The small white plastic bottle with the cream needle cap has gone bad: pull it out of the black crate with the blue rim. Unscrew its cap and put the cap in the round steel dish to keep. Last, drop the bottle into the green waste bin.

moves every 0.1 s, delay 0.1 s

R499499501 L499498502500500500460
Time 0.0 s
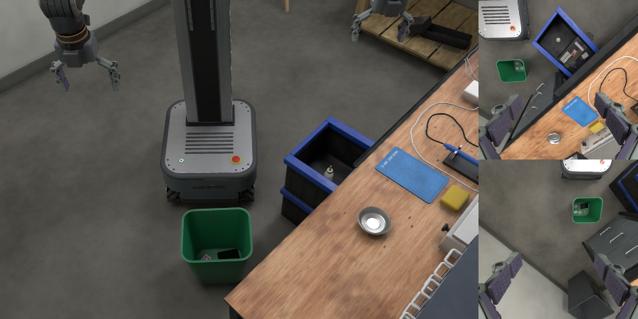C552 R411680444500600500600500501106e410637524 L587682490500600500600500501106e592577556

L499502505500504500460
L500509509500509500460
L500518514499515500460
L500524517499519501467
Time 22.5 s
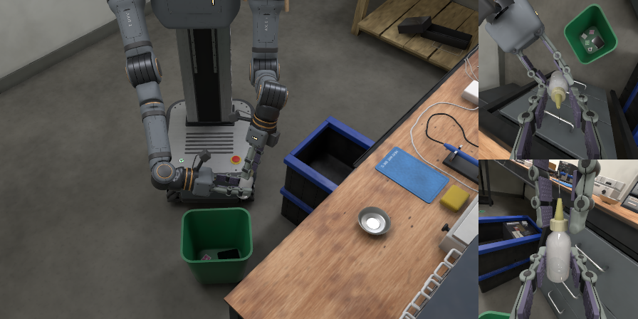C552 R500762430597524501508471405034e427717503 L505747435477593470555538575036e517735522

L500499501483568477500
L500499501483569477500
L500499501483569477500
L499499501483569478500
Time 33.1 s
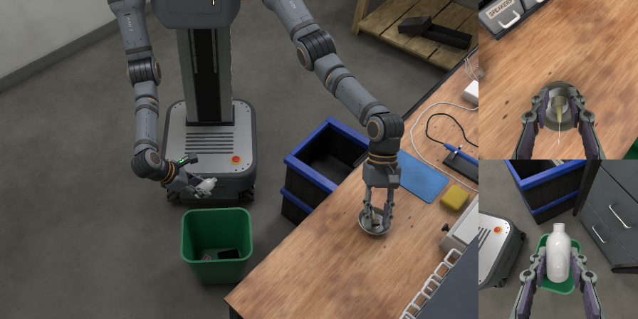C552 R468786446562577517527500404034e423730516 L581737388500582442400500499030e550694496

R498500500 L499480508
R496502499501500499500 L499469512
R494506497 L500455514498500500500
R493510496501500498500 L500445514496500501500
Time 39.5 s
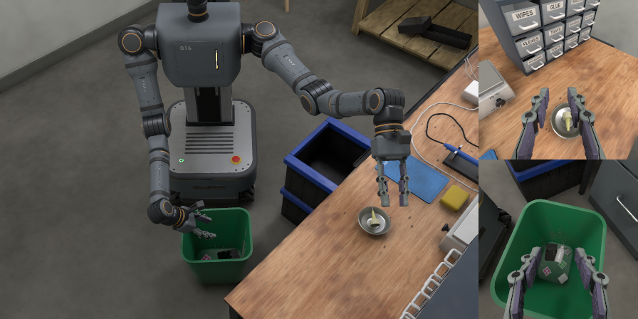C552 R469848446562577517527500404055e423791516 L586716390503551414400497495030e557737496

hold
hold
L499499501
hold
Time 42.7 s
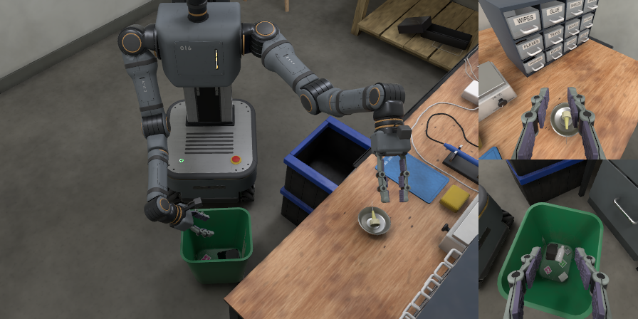C552 R467844446562577518528500404055e423792516 L586714391503551414400497495030e557736496

done
